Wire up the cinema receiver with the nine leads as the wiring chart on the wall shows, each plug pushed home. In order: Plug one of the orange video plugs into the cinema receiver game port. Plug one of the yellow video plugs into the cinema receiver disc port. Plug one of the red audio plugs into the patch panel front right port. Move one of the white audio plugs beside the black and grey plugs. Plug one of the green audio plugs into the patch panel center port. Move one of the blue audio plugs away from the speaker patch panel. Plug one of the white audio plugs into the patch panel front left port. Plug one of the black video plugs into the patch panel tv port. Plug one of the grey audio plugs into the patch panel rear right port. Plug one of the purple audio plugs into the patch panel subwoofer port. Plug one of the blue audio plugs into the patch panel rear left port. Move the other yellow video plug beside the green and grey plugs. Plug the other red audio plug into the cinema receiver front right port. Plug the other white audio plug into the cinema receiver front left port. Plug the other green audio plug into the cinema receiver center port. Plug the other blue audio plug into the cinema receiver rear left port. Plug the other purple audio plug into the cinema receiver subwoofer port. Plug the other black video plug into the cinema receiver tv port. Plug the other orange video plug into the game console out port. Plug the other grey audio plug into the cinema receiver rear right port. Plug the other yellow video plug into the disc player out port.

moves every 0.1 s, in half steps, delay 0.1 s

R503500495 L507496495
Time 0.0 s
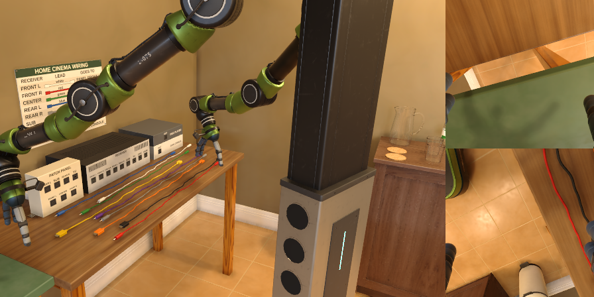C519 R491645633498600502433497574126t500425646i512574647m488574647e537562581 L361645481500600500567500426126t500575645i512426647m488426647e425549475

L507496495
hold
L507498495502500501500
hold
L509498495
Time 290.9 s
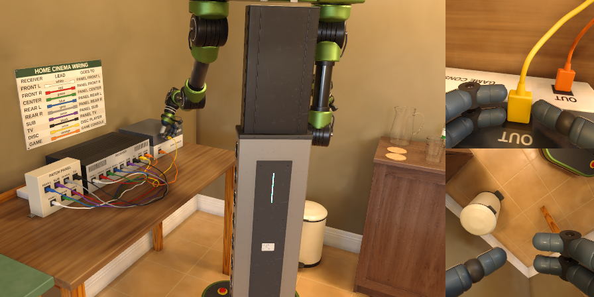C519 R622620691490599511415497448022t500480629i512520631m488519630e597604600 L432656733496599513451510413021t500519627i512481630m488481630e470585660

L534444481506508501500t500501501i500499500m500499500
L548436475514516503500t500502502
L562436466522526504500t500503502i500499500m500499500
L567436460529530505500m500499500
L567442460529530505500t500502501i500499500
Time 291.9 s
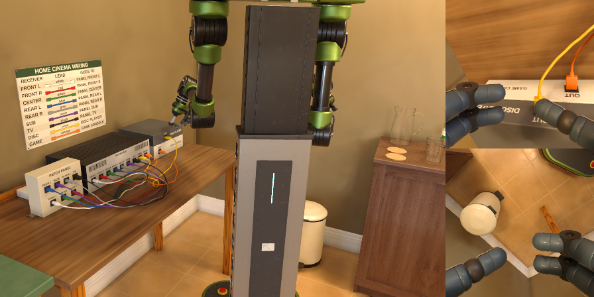C519 R622620690490599511415497448022t500480629i512520631m488519630e597604600 L450636724498594535431524431025t500522629i512479630m488479630e482600635

hold
hold
hold
hold
hold
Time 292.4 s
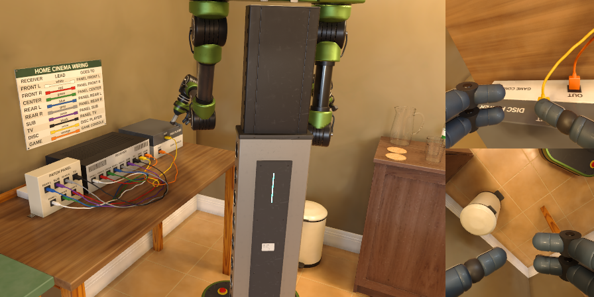C519 R622620691490599511415497448022t500480629i512520631m488519630e597604600 L452635723498593537430525433025t500522629i512479630m488479630e483601633

hold
hold
hold
hold
hold
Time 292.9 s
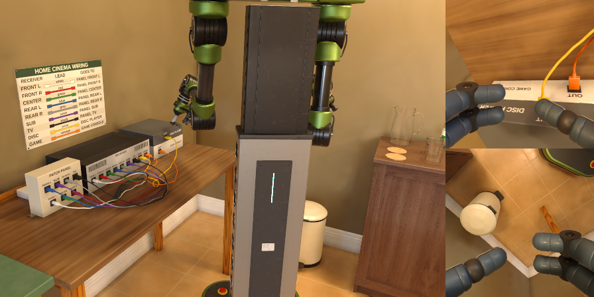C519 R622620691490599511415497448022t500480629i512520631m488519630e597604600 L452635723498593537430525433025t500522629i512479630m488479630e483601633

done
